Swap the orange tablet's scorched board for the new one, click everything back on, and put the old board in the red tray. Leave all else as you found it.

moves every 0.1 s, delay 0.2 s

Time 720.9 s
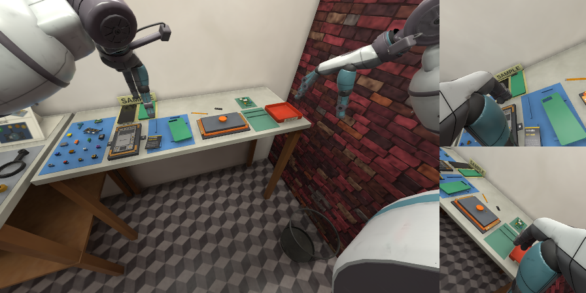C545 R583564362500600501448499585119t521486652i530630654m506630655e660586284 L444564362500600499552499415119t522514652i530370654m506370654e375537263

hold
B505500496
B516501485
B531502470
B545502458
B555502450
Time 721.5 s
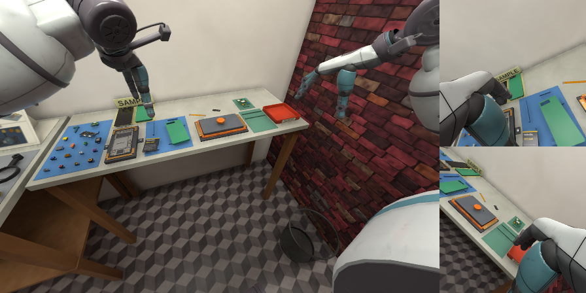C544 R583564362500600501448499585119t521486652i530630654m506630655e659586285 L444564363500600500552500415119t522514652i530370654m506370654e375537261

B558502447
B555501449
B547501456
B535501466
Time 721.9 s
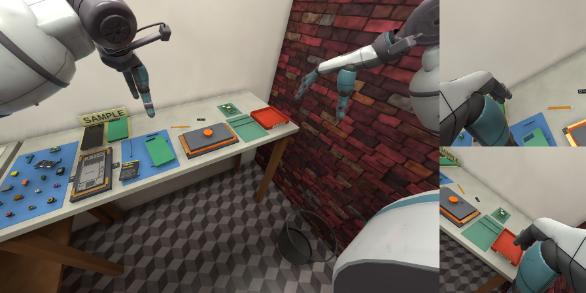C545 R583564362500600500448500585119t521486652i530630654m506630655e661586283 L444565362500600499552499415119t522514652i530370654m506370654e376537262

B520501480
hold
hold
hold
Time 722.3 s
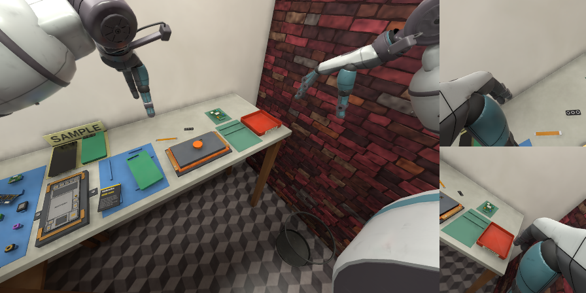C545 R583565362500600500448500585119t521486652i530630654m506630655e660586283 L444565362500600499552499415119t522514652i530370654m506370654e376536261

hold
hold
hold
hold
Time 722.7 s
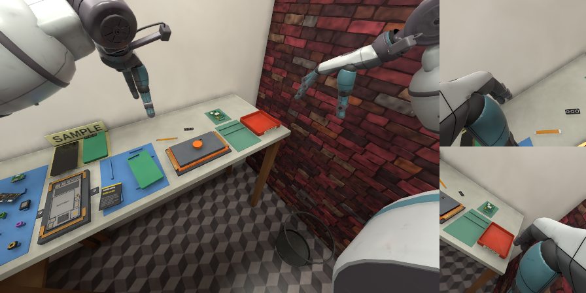C545 R583564362500600501448499585119t521486652i530630654m506630655e660586284 L444564362500600499552499415119t522514652i530370654m506370654e375537263

hold
hold
hold
hold
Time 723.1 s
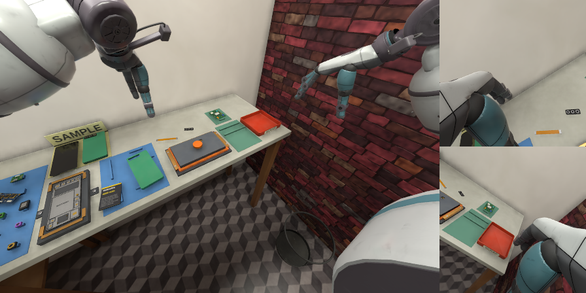C544 R583564362500600501448499585119t521486652i530630654m506630655e660586284 L444564362500600499552499415119t522514652i530370654m506370654e375537263

Li501500500
Li502500500m501500500
Li503500500m503500500
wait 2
Li501500500
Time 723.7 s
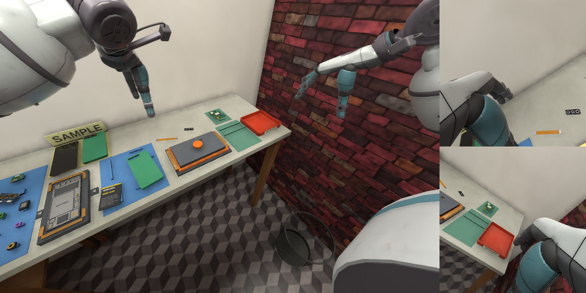C545 R583564362500600501448499585119t521486652i530630654m506630655e660586284 L444564362500600499552499415119t522514652i532371654m508370654e375537263

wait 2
Rm500499500
Ri498500500m500485501
Ri495500500m500447484
Ri493500499m502430455
Ri494500499m503447446
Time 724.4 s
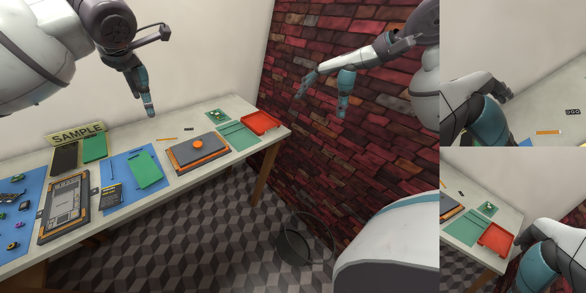C545 R583564362500600501448500585118t521486652i529630654m506620655e660586284 L444564362500600499552499415119t522514652i534371654m509370654e375537263

Rm502478461
hold
Rm500499492
Rm500500494
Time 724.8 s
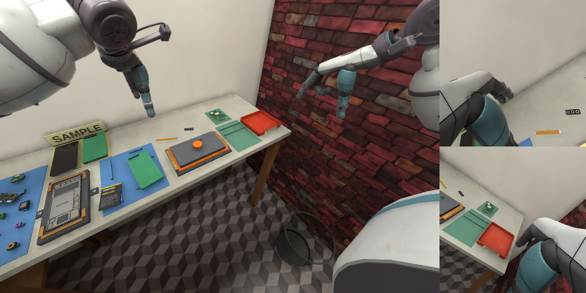C545 R583564362500600501448499585085t521486652i522629653m508554600e660586284 L444564362500600499552499415119t522514652i534371654m509370654e375537263

Rt500501500i500492502 Lt500499500i500504501m500501500
R497502502t500504501i500488502 Lt500496501i500508501m500505500
R492505505t500508501i500486501 Lt500493501i500510501m500508500
R485509511500501500500t500510501i500489500 L503502499t500490501i500510500m500510500
